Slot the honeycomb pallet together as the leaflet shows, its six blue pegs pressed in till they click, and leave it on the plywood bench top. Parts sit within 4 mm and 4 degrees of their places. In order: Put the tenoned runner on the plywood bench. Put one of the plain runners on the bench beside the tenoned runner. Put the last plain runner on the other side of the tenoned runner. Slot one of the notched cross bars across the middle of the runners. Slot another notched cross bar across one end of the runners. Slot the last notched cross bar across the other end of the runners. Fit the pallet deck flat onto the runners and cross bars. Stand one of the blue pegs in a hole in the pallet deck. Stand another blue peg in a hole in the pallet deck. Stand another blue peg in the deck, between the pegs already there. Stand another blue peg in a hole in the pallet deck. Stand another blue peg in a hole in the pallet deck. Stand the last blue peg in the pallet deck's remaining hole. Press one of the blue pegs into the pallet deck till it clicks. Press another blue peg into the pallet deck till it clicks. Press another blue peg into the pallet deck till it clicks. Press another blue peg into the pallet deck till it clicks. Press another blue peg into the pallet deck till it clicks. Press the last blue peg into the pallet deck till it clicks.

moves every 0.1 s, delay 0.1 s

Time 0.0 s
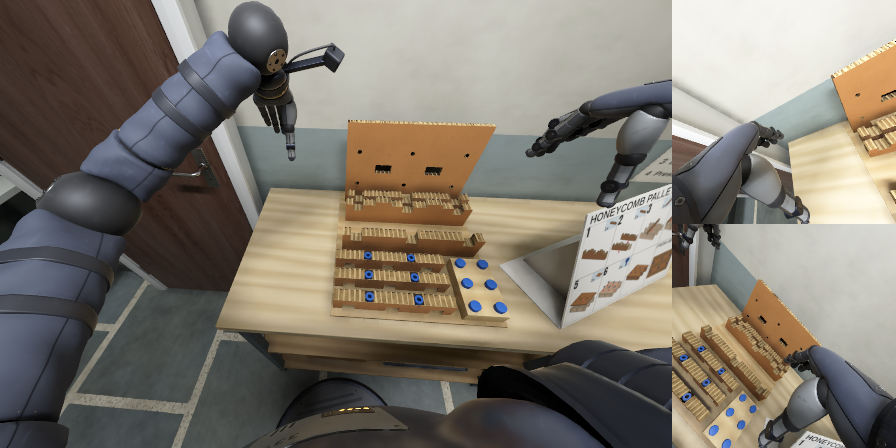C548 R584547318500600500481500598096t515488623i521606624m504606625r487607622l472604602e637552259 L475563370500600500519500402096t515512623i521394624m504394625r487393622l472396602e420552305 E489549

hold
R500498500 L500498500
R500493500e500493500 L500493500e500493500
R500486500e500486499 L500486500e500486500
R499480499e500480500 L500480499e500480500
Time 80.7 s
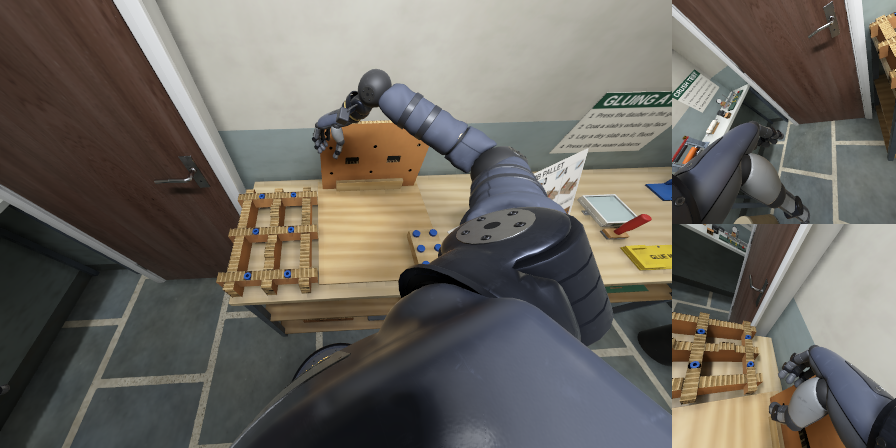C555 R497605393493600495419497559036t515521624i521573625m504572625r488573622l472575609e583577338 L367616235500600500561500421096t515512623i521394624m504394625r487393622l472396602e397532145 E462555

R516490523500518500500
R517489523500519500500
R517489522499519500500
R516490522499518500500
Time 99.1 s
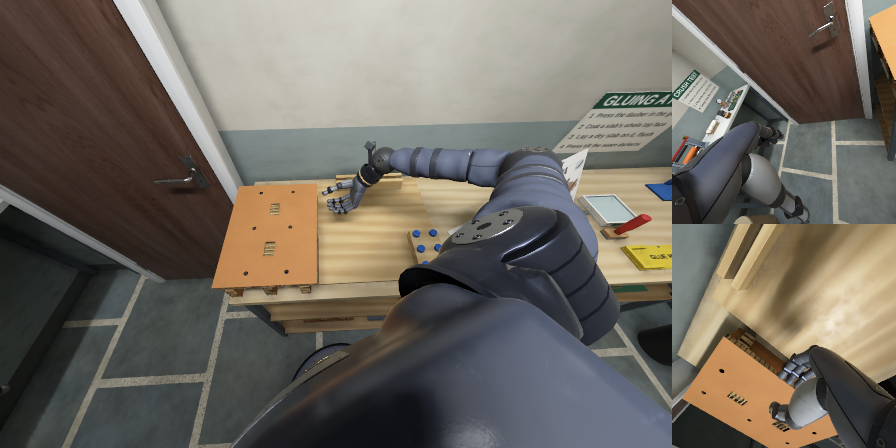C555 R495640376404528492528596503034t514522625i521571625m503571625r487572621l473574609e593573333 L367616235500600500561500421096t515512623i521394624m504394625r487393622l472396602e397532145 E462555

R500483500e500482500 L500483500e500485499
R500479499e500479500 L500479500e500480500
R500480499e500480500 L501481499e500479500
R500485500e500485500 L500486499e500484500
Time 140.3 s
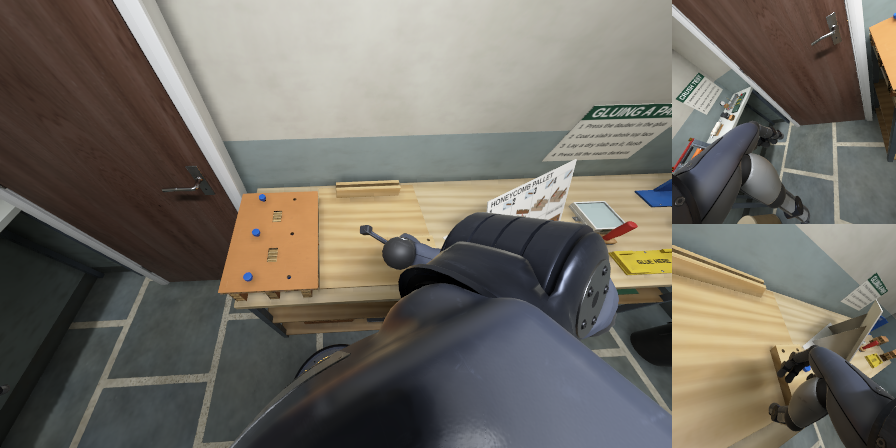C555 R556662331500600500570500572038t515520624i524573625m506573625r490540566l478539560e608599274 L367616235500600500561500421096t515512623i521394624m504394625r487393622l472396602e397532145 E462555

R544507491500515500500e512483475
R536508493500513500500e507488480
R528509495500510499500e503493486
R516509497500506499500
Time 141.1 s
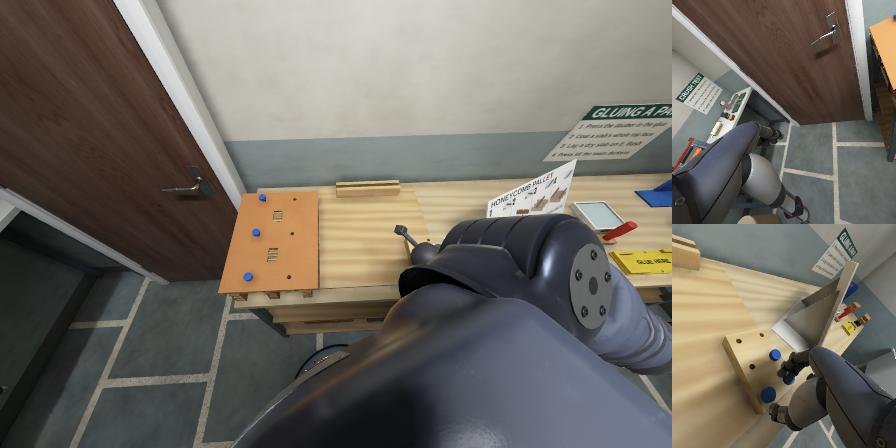C555 R574667327500600500584500555038t515520624i524573625m506573625r490540566l478539560e611594264 L367616235500600500561500421096t515512623i521394624m504394625r487393622l472396602e397532145 E462555

hold
hold
R500508500500501500500
R500515500
R500517500
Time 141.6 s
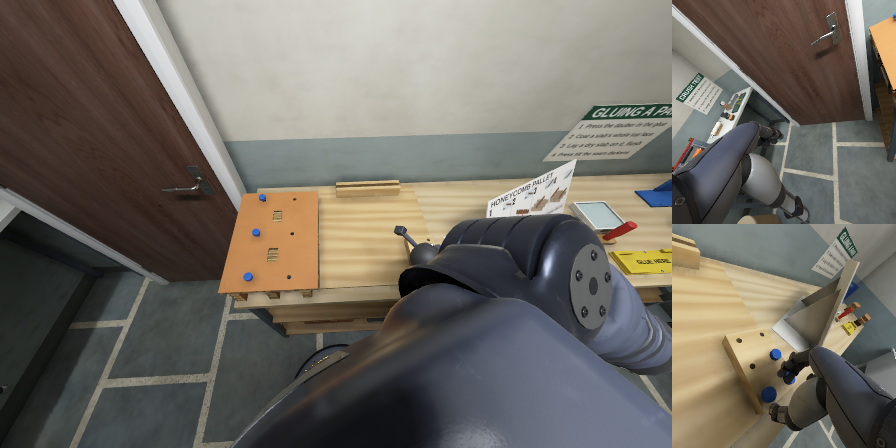C555 R574670327500600500584500554038t515520624i524573625m506573625r490540566l478539560e610595264 L367616235500600500561500421096t515512623i521394624m504394625r487393622l472396602e397532145 E462555

R500515500
R500511499e498503502
R500507500
R500504500
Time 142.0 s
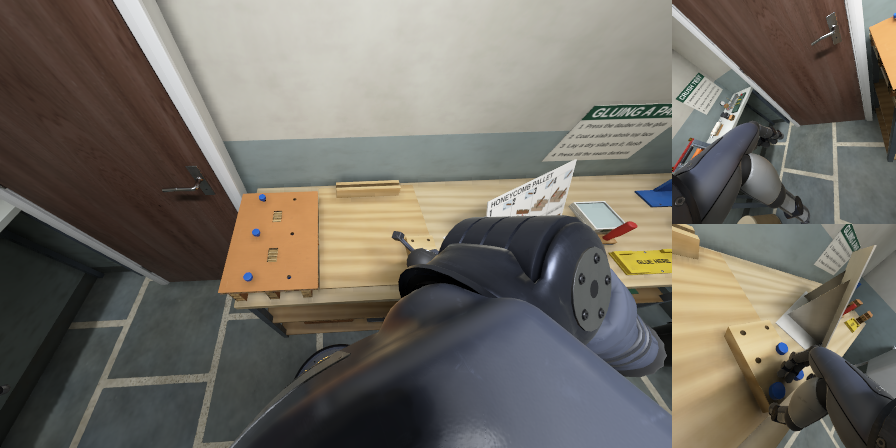C555 R574676327500600500584500554038t515520624i524573625m506573625r490540566l478539560e609597264 L367616235500600500561500421096t515512623i521394624m504394625r487393622l472396602e397532145 E462555

hold
hold
Rt500504500i500497500m500496500
Rt500512500i500489500m500488500
Rt500512500i500489500
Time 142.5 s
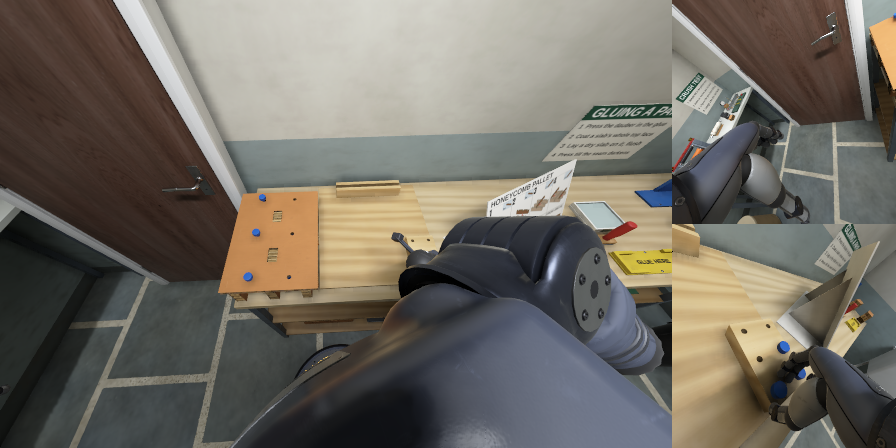C555 R574676327500600500584500554033t515522624i524571625m506571625r490540566l478539560e609597264 L367616235500600500561500421096t515512623i521394624m504394625r487393622l472396602e397532145 E462555

Rt500511500i500489500
Rt501507498i499498499m500498499r500500499l501500499
Rt502514495i498496498m500495497r500500497l501500497
R501499500t502520493i498493497m500492496
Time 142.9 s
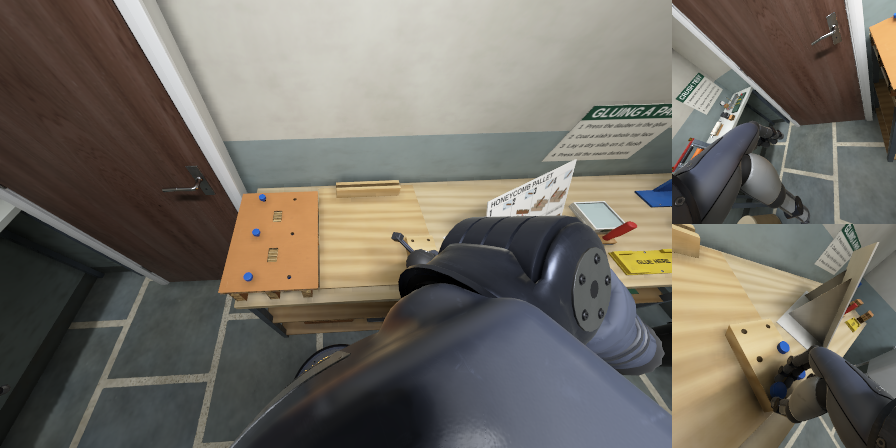C555 R574676327500600500584500554019t515530625i524564625m506563625r490540565l479539559e609597264 L367616235500600500561500421096t515512623i521394624m504394625r487393622l472396602e397532145 E462555

R501491501t502518494r500500497l501500497
R499481501i499489497m500490496r500500497l501500498
R495473502500498500500l500500498
R489469504500496500500i498490497r500500497l500500498e507492509
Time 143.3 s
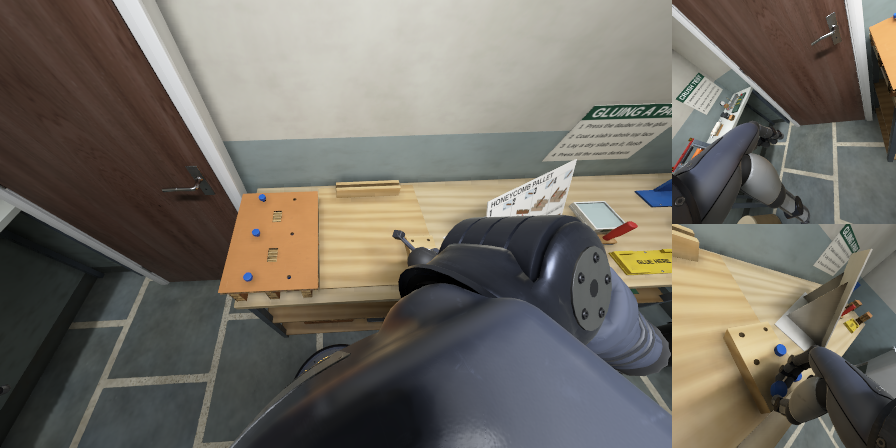C555 R573670327500600500584500554017t515531624i524564625m506563625r490540561l479540556e610595264 L367616235500600500561500421096t515512623i521394624m504394625r487393622l472396602e397532145 E462555

R474476511500491500500e501501521
R459486517500486500500t501518494r500501497l500501498e492513531
R452491520500483500500e487518534
R451492518500482500500e484518534
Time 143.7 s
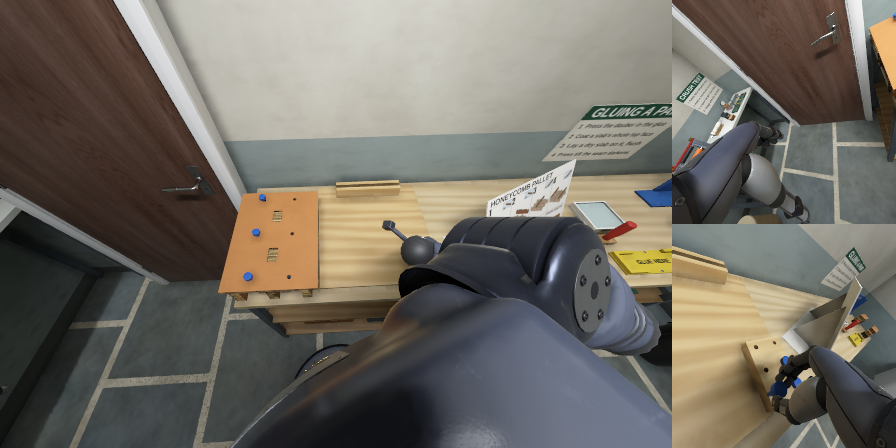C555 R560661333500600500574500567017t515531624i524564625m506563625r490540558l479540553e608599276 L367616235500600500561500421096t515512623i521394624m504394625r487393622l472396602e397532145 E462555

R450492515500482500500t502518494r500501498l500501498
R450491513500482501500
R449491510500482501500
R449491507500481500500r499502499
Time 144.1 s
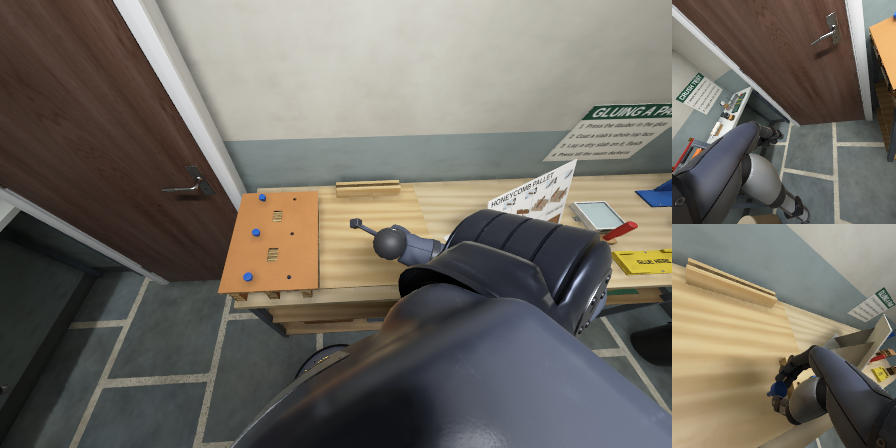C555 R538657339500600500553499585017t515531624i524564625m506563625r490541556l478541551e598607289 L367616235500600500561500421096t515512623i521394624m504394625r487393622l472396602e397532145 E462555

R450492505500481500500e474515524
R451492502499482501500e473513522
R451491497499482501500e471514518
R451491493500482501500e470514515
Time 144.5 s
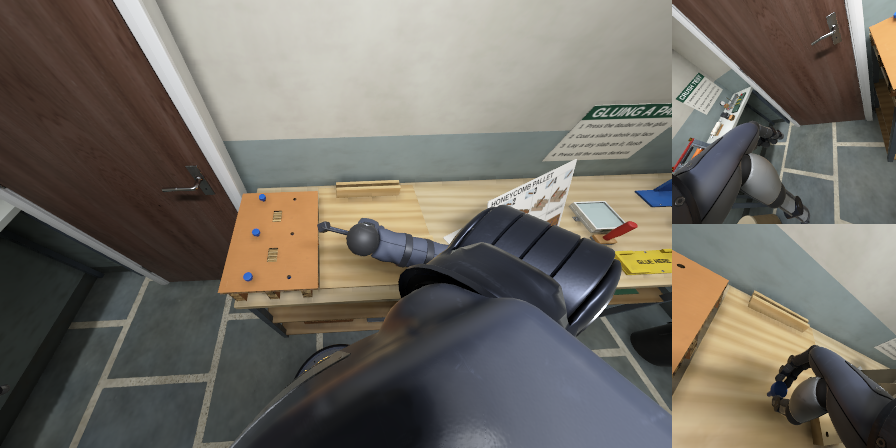C555 R516653341501600500527500596017t515531624i524564625m506563625r490543556l478542551e585614298 L367616235500600500561500421096t515512623i521394624m504394625r487393622l472396602e397532145 E462555

R451491489500482501500e469513512
R451491485500482501500e467512510
R452492481500482500500e467511508
R454492477500483500500e467510506
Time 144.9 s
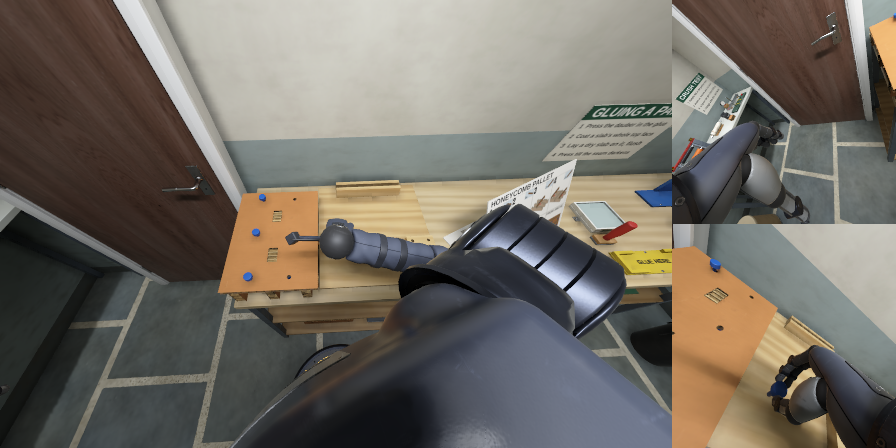C555 R494650335501600500499500600017t515531624i524564625m506563625r490543556l478542551e571620303 L367616235500600500561500421096t515512623i521394624m504394625r487393622l472396602e397532145 E462555

R456492473500483501500e467510503
R457492472500483501500e467509502
R459493473500484500500e467507501
R463496476499486500500e470505500
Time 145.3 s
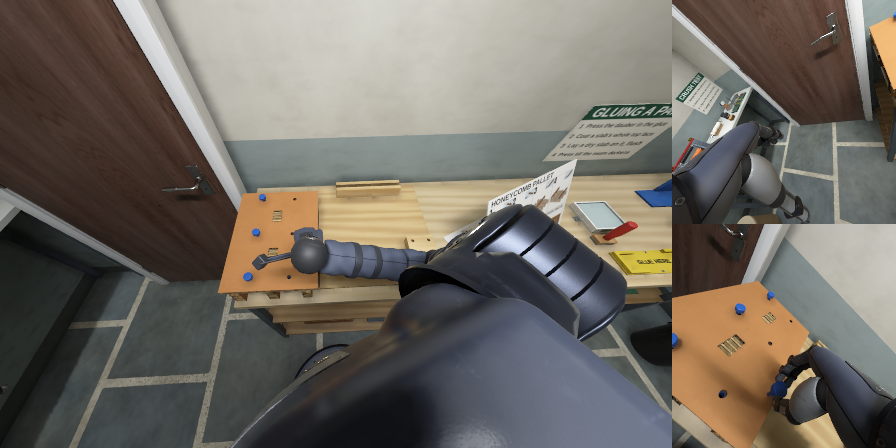C555 R472646322501600501470499595017t515531624i524564625m506563625r490543556l478542551e555624305 L367616235500600500561500421096t515512623i521394624m504394625r487393622l472396602e397532145 E462555

R474506483499491501500
R486514491500495501500
R495515496
R500511499
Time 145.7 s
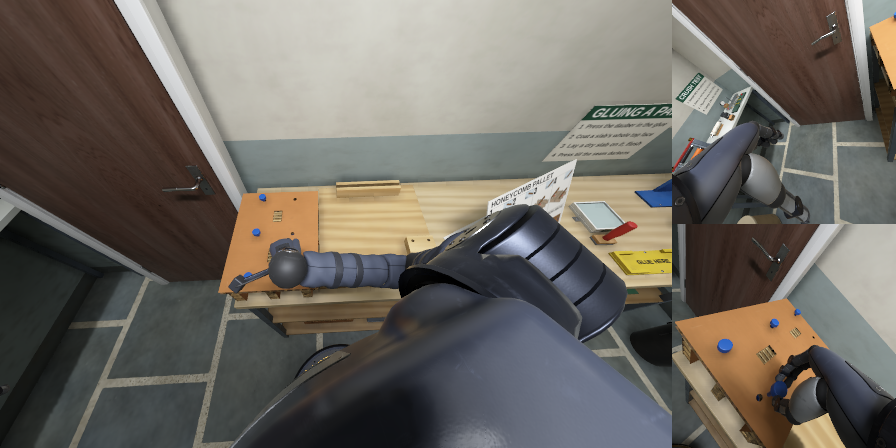C555 R464649317501600501461500592017t515531624i524564625m506563625r490543556l478542551e551625303 L367616235500600500561500421096t515512623i521394624m504394625r487393622l472396602e397532145 E462555

R501506500
hold
R500501500
hold
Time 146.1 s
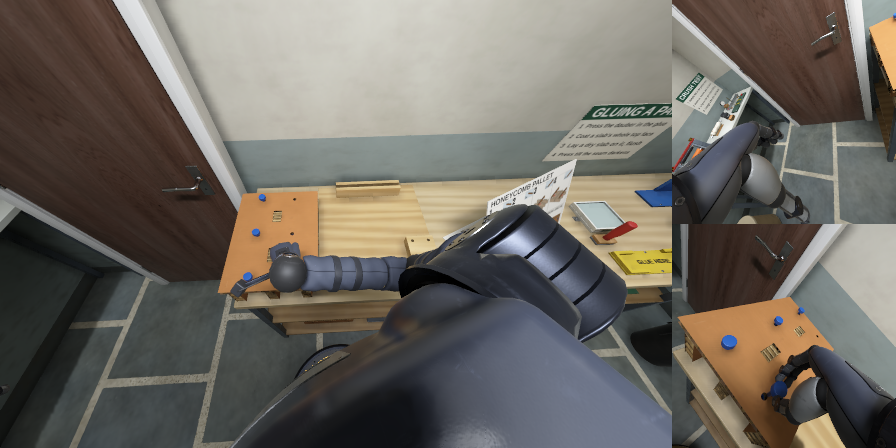C555 R464652317500600501461500592017t515531624i524564625m506563625r490543556l478542551e551625303 L367616235500600500561500421096t515512623i521394624m504394625r487393622l472396602e397532145 E462555

hold
hold
R501506499t502521493i498489497m499489496
R501514498t502522492i498489496
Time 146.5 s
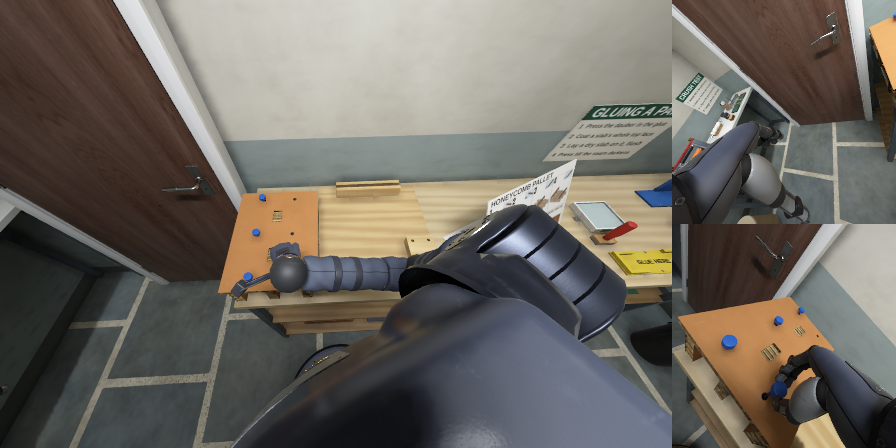C555 R464653317500600500461500592017t515531624i524564625m506563625r490543556l478542551e552625302 L367616235500600500561500421096t515512623i521394624m504394625r487393622l472396602e397532145 E462555

R501517499
R500515500m500489495
R500512500
R500510500
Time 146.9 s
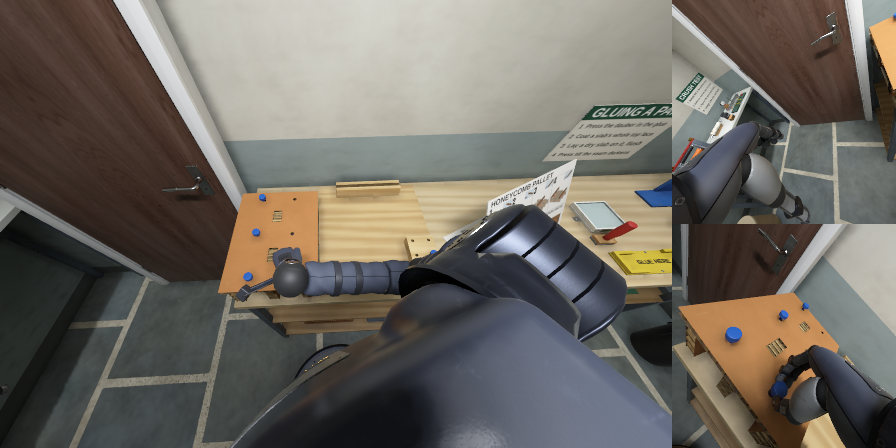C555 R464659317500600501461499592016t514531624i524563625m506563625r490543556l478542551e553626301 L367616235500600500561500421096t515512623i521394624m504394625r487393622l472396602e397532145 E462555

hold
hold
R501503499
hold
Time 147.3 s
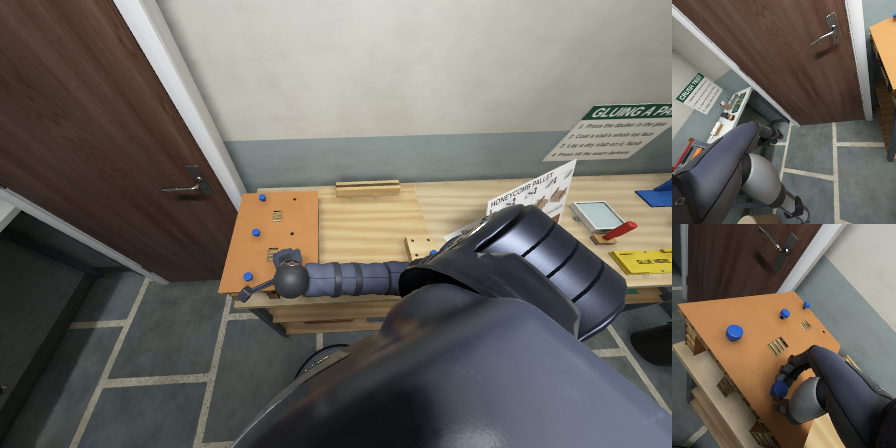C555 R464660317500600501461499592016t514532624i524563625m506563625r490543556l478542551e554626301 L367616235500600500561500421096t515512623i521394624m504394625r487393622l472396602e397532145 E462555

hold
Re500504490
Re500508476
R500503499e499509468
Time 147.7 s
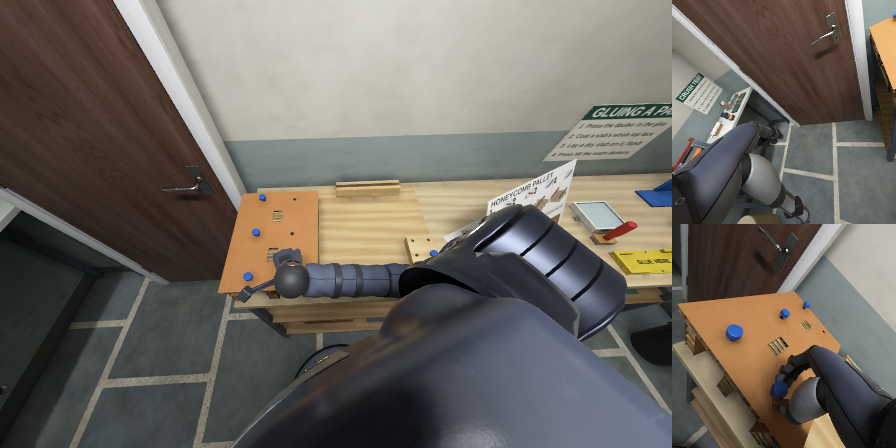C555 R464660317500600501461499592016t514532624i524563625m506563625r490543556l478542551e553627296 L367616235500600500561500421096t515512623i521394624m504394625r487393622l472396602e397532145 E462555

Re498508467
Re498505478
hold
R501503500
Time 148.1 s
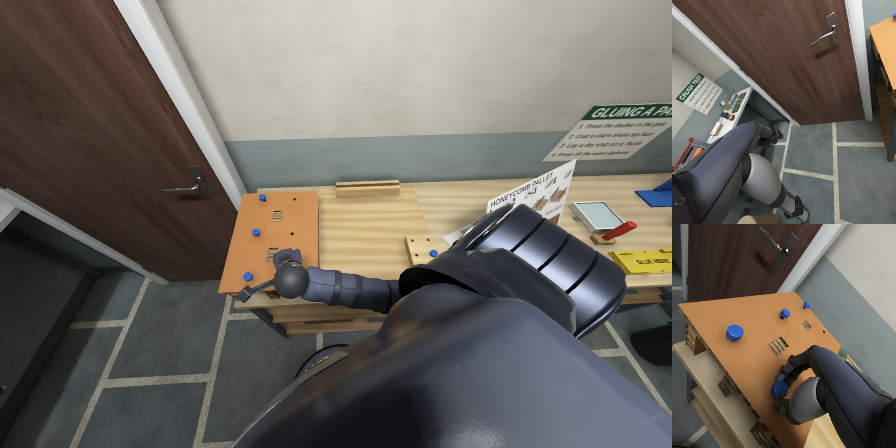C555 R464660317500600501461499592017t514532624i524563625m506563625r490543556l478542551e553630287 L367616235500600500561500421096t515512623i521394624m504394625r487393622l472396602e397532145 E462555

hold
hold
Rt502517494i499491497m500490496
Rt501507498i500496499m500496499
Rt500499500i500501500m500501500
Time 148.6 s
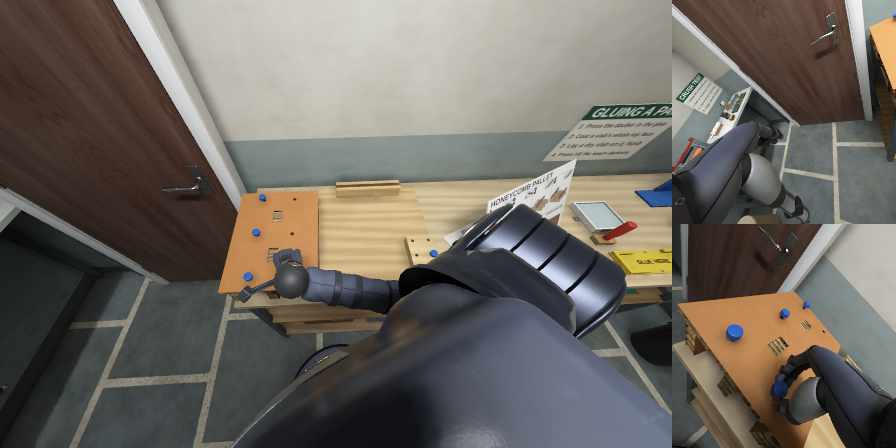C555 R464660317500600501461499592017t514531624i524563625m506563625r490543556l478542551e553630287 L367616235500600500561500421096t515512623i521394624m504394625r487393622l472396602e397532145 E462555

Rt500498500i499502500m500502500
Rt500497500i499503500m500503500
Rt500496500i500504500m500504500
Rt500492500i500508500m500508500r500499502l500499501
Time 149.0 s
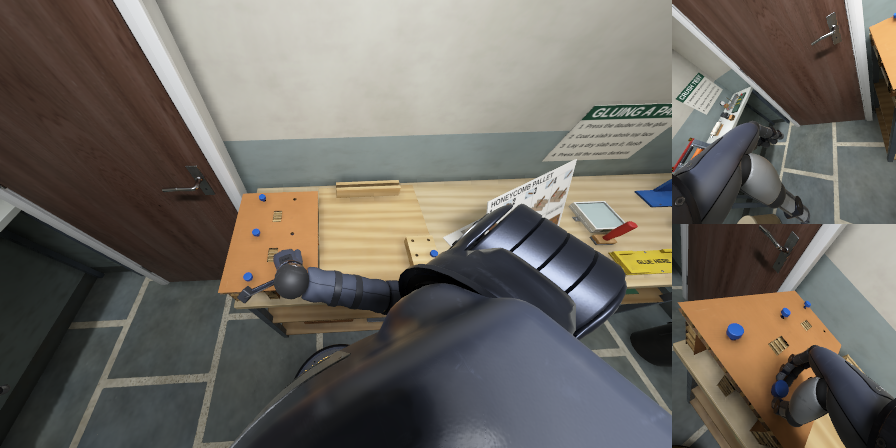C555 R464661316500600500461500592024t514527624i524567625m506567625r490543556l478542551e553630287 L367616235500600500561500421096t515512623i521394624m504394625r487393622l472396602e397532145 E462555

Rt501494500r500498506l501498505
Rt501496500i500503500m500504500r500499504l501499504
Rr500499503
R500498501r501498504l500500502
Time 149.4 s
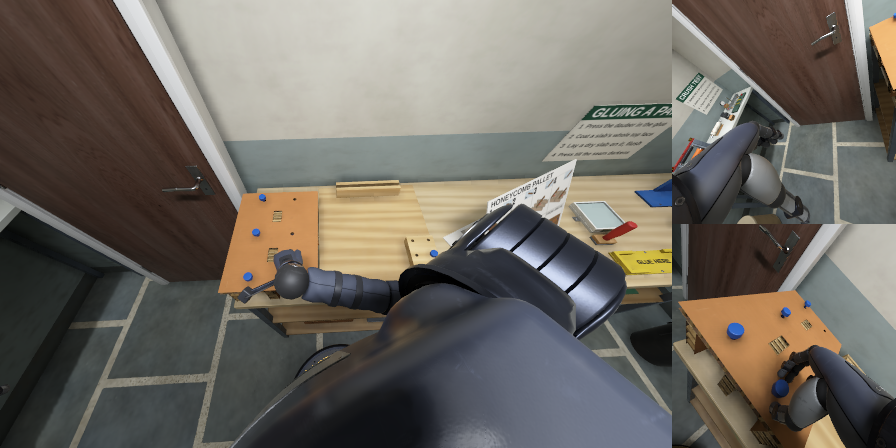C555 R464661317500600500461500592036t515522624i524573625m506573625r490541561l478540555e553630287 L367616235500600500561500421096t515512623i521394624m504394625r487393622l472396602e397532145 E462555

R503491502
R509483505500502500500r500499503
R520483512500506500500l500500502
R531490518500509500500r500501502l501499503
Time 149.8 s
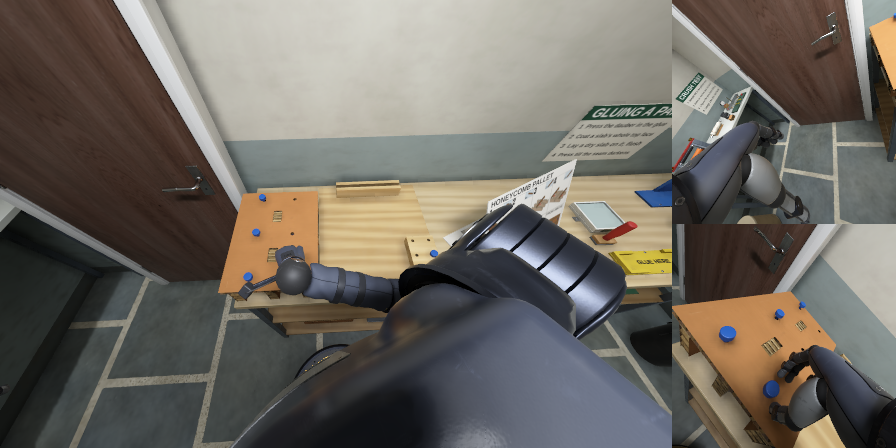C555 R469655319500600501465500594036t515521624i524573625m506573625r490539564l478540557e555629287 L367616235500600500561500421096t515512623i521394624m504394625r487393622l472396602e397532145 E462555

R540497522500511500500
R545502524500513500500
R547504524500514500500
R547504522500513500500e533489499
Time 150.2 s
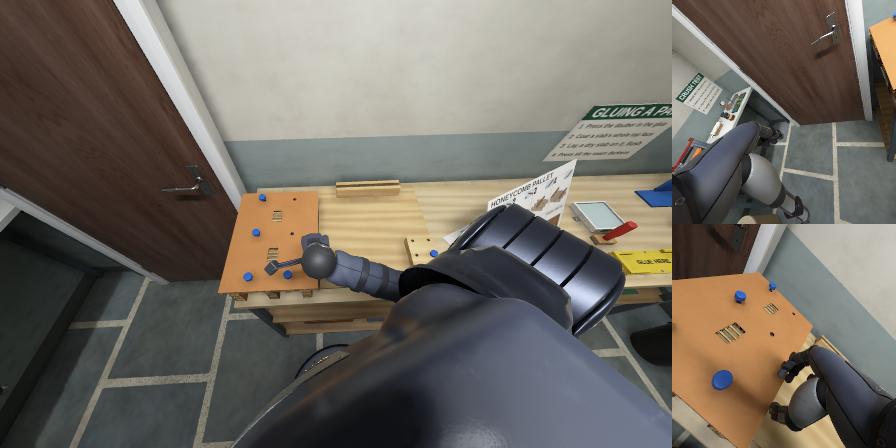C555 R488655329500600500484500599036t515521624i524573625m506573625r491540566l479539560e568626286 L367616235500600500561500421096t515512623i521394624m504394625r487393622l472396602e397532145 E462555

R547504521500513499500e533487499
R549504519500514499500e532486495
R550504517500515500500
R550504515500514500500
